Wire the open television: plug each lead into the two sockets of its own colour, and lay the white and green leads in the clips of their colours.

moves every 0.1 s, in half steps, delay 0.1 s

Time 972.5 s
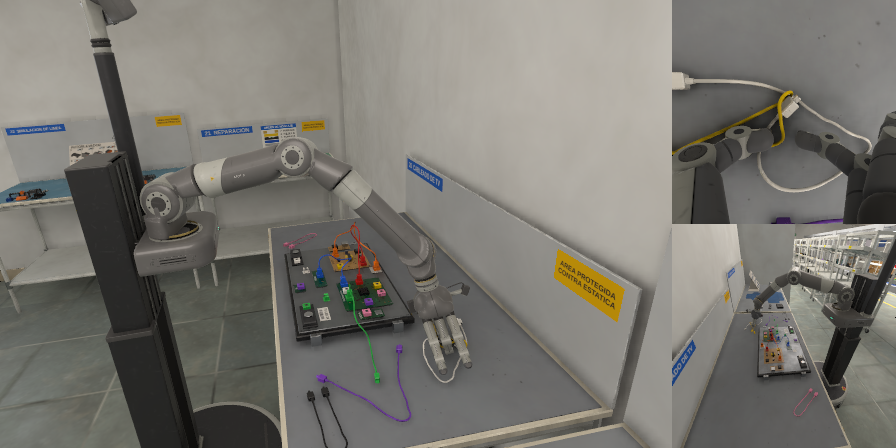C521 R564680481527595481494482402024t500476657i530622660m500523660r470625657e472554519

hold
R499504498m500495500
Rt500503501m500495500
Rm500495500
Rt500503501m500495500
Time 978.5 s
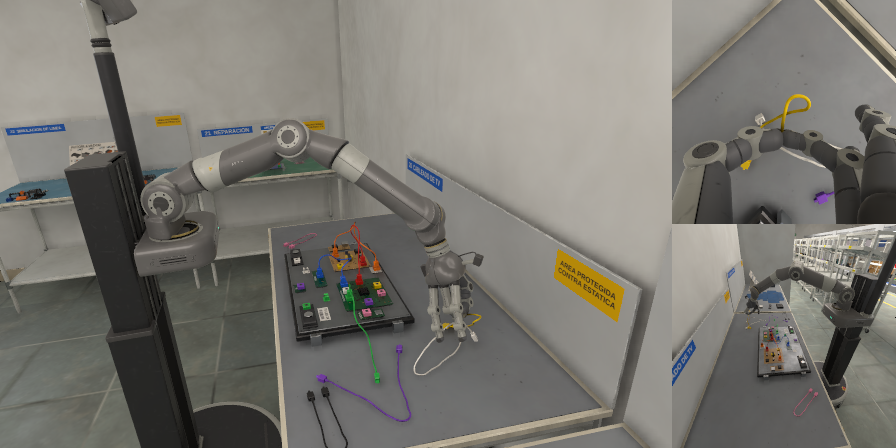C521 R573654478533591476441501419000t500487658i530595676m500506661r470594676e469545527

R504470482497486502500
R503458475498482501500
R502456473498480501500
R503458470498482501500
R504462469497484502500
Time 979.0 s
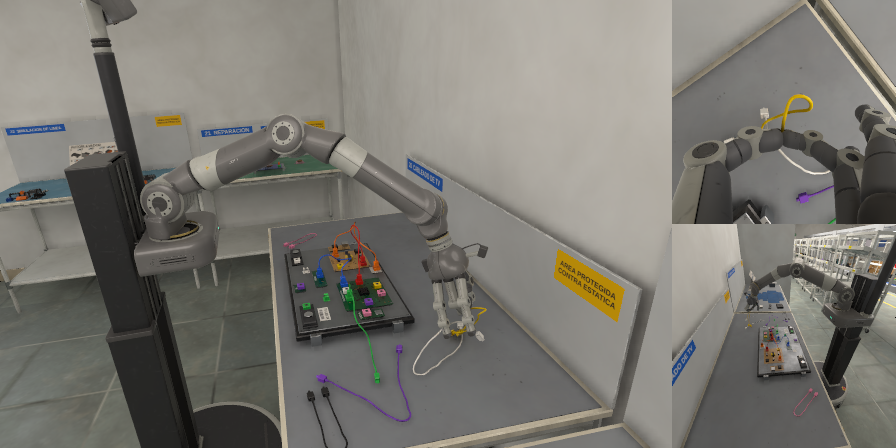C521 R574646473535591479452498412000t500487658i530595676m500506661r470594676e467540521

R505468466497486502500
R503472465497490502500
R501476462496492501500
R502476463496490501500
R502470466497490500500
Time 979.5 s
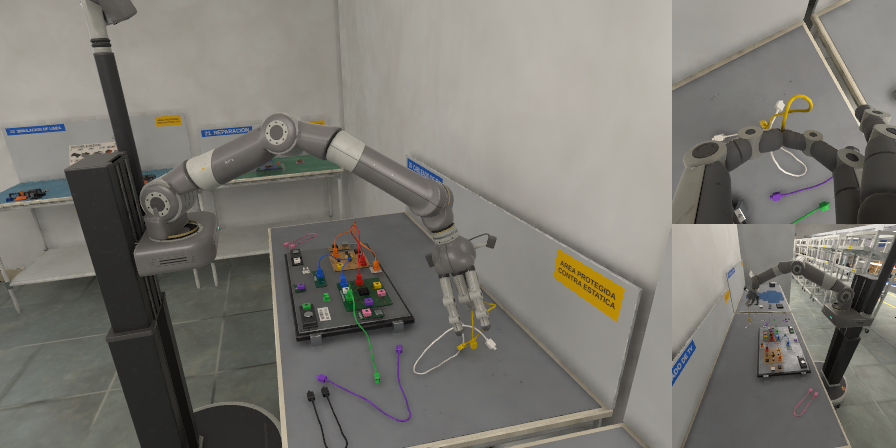C521 R575637464536591480463494407000t500487658i530595676m500506661r470594676e466538514

R501462472497492500500
R497454480497492502500
R499444488498490501500
R498442491497490500500
R496448488498492501500
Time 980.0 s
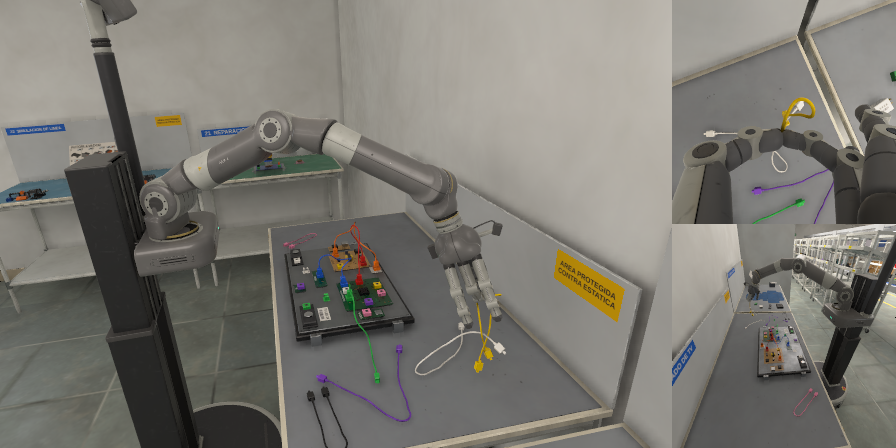C521 R575626457537591481472491404000t500487658i530595676m500506661r470594676e463535509

R497460492498494501500
R499474496500496500500
R500486500500498500500
hold
hold
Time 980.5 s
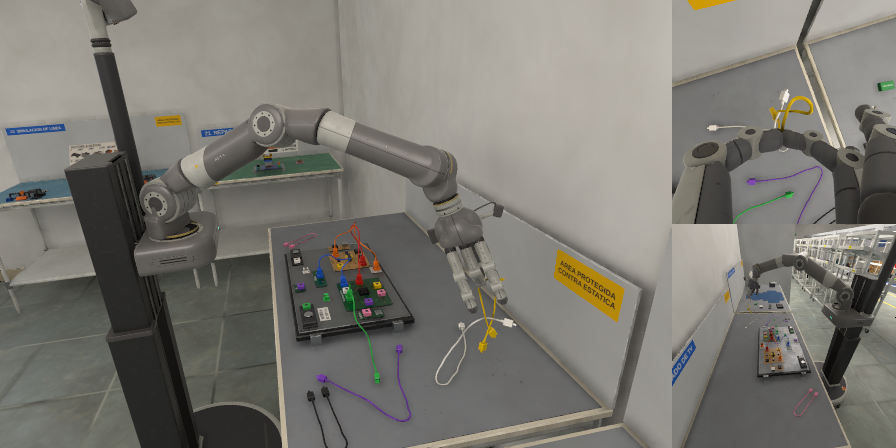C521 R575616455538591482477490403000t500487658i530595676m500506661r470594676e461531508

hold
hold
R500500500
hold
hold
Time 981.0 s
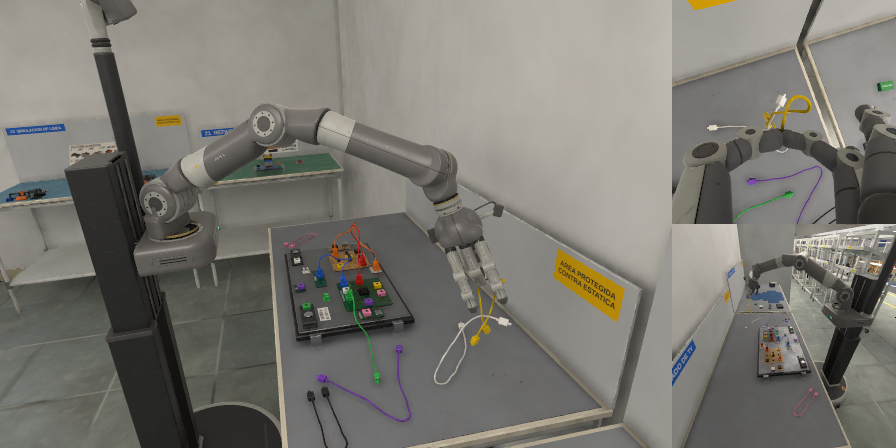C521 R575616455538591482477490403000t500487658i530595676m500506661r470594676e461531508

hold
hold
hold
hold
hold
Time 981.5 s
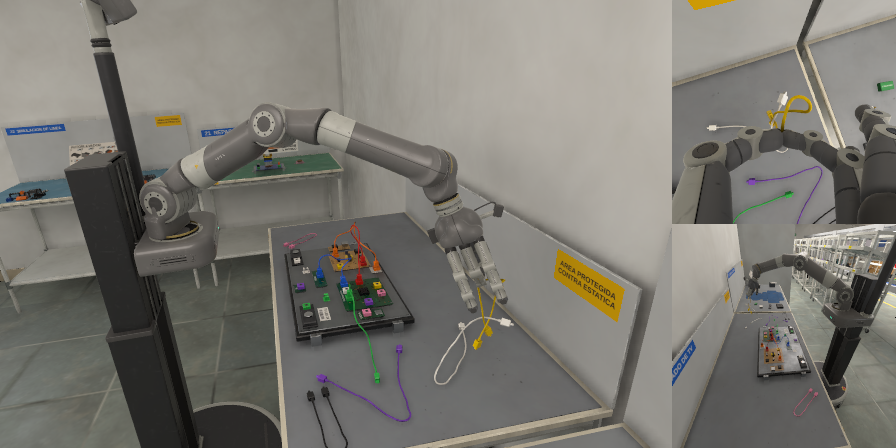C521 R575617455538591482477490403000t500487658i530595676m500506661r470594676e461532508

hold
hold
hold
hold
hold
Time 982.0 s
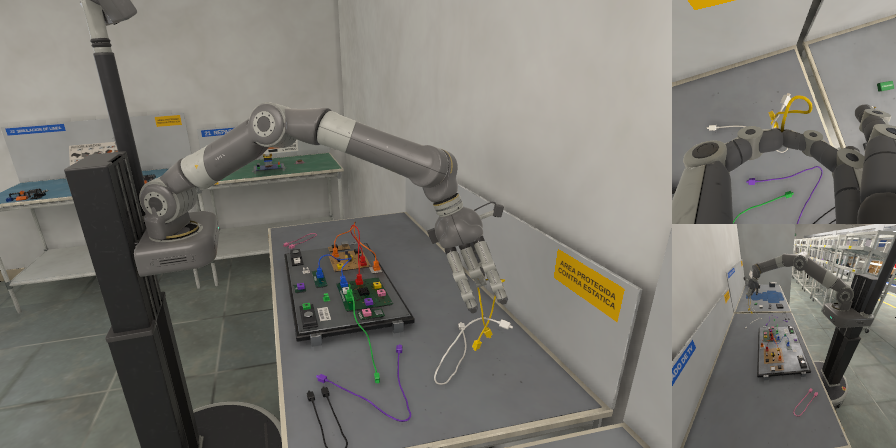C521 R575617455538591482477490403000t500487658i530595676m500506661r470594676e461532508

hold
hold
hold
hold
R498498501494484505500
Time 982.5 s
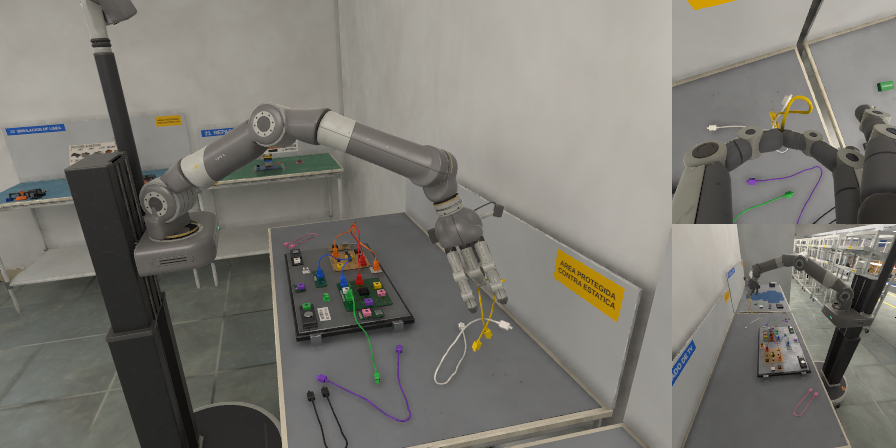C521 R575617455538591482477490403000t500487658i530595676m500506661r470594676e461532508

R500496503486466508500
R500496503482456509500
R498496504480452510500
R498496504479450509500
R498496504478448507500
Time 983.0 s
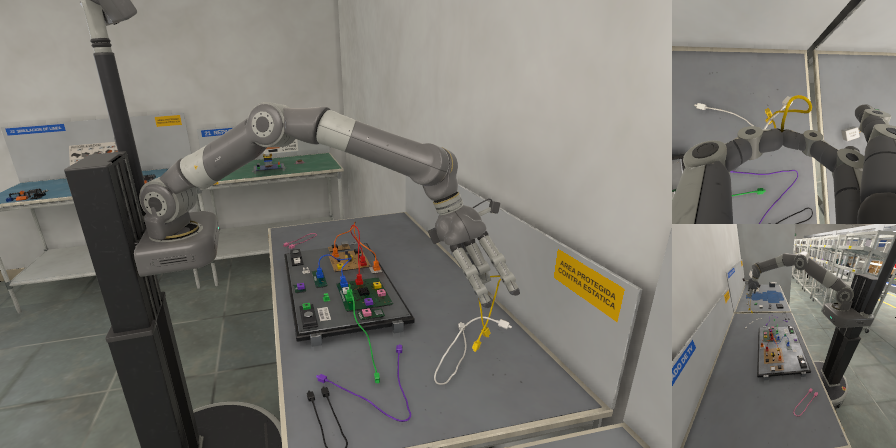C521 R575616456537591482509477403000t500487658i530595676m500506661r470594676e460531506

R500498503479448509500
R500498500479448509500
R500500500480448507500
R498498501480448507500
R499498498480448507500
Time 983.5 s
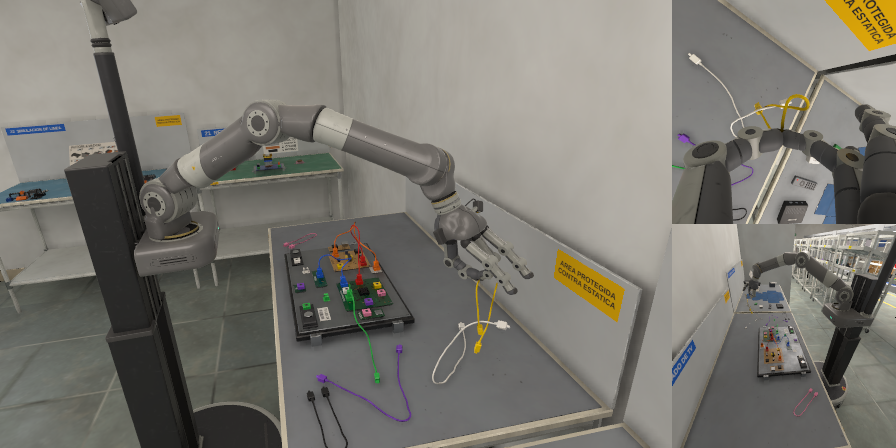C521 R575615457539590482556461427000t500487658i530595676m500506661r470594676e458528503

R500500500482448506500
R499500498480448507500
R500500500480448507500
R500500500480448507500e491502474
R499500498479448506500
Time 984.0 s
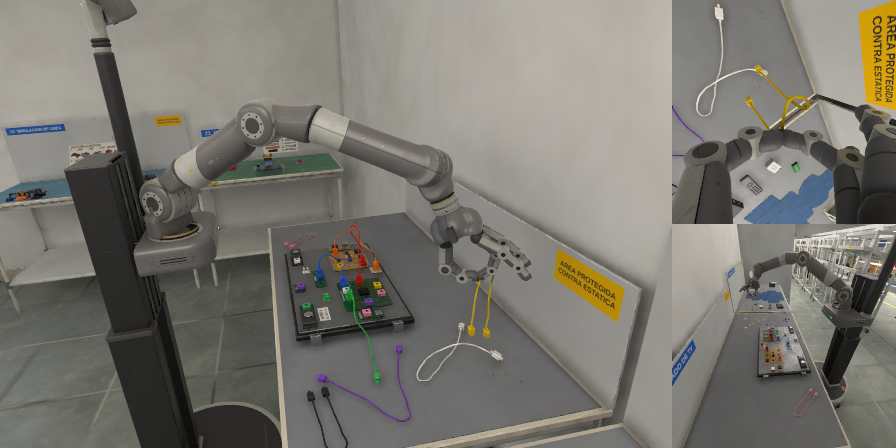C521 R574615457541590486585456472000t500487658i530595676m500506661r470594676e456528498

R499500498481448504500
R500500500480448507500
R500500500480448507500
R500500500480448507500
R499498498480448507500
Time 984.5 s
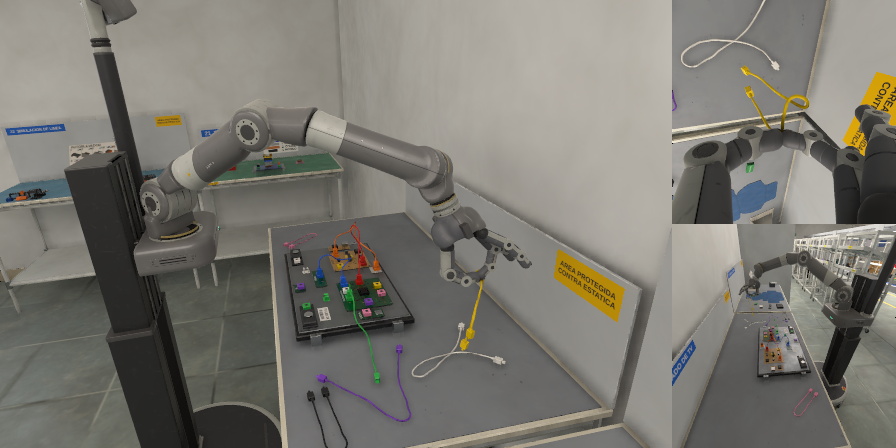C521 R575616457542590489589462526000t500487658i530595676m500506661r470594676e454529492

R500498500479448506500
R500500500479448506500
R500500500480448507500
R500498500480450507500
R500500500481454504500
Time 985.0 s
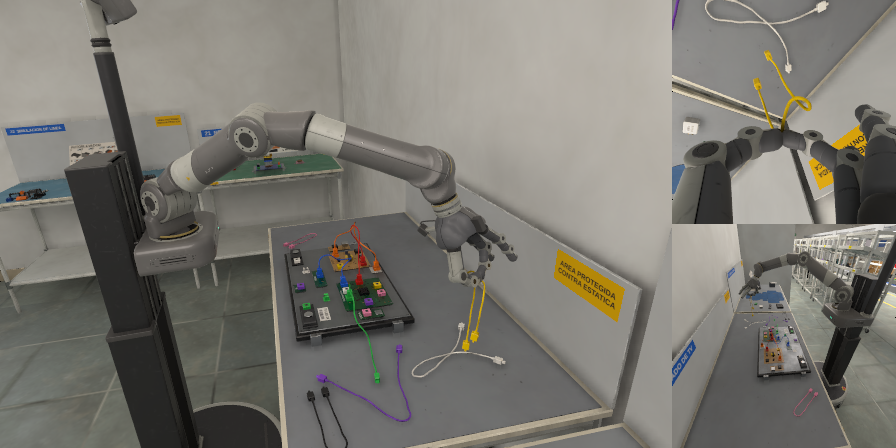C521 R574615457541591493565477572000t500487658i530595676m500506661r470594676e453531488

R500498500487466502500
R500500500491478502500
R500500500
R500500500498498501500
hold
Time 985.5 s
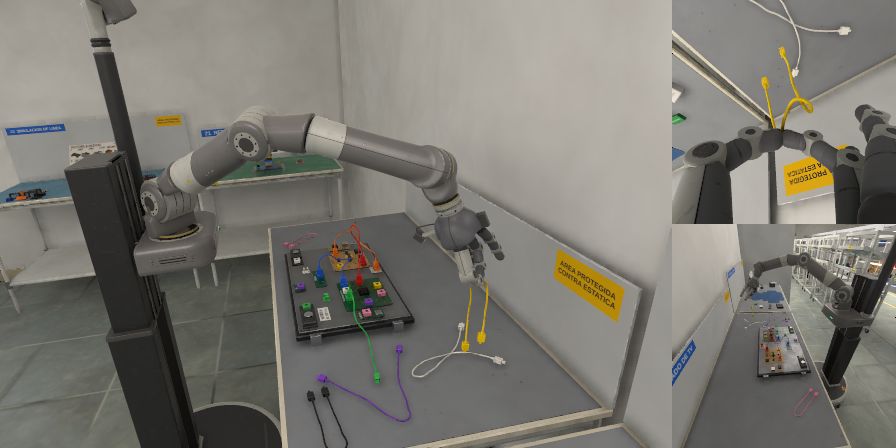C521 R574615457540591493542488590000t500487658i530595676m500506661r470594676e453533487

hold
hold
hold
hold
hold
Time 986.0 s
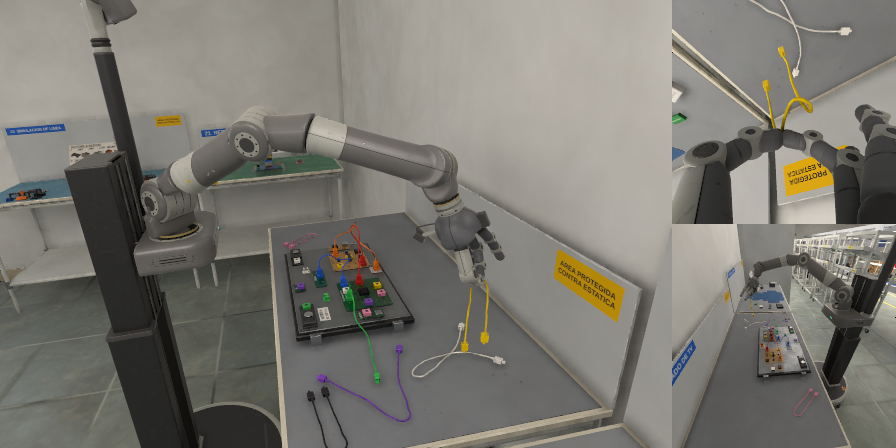C521 R574615456540592493542488590000t500487658i530595676m500506661r470594676e454533487

hold
hold
R496496528508520501500
R492494559518544504500
R490490580524558505500
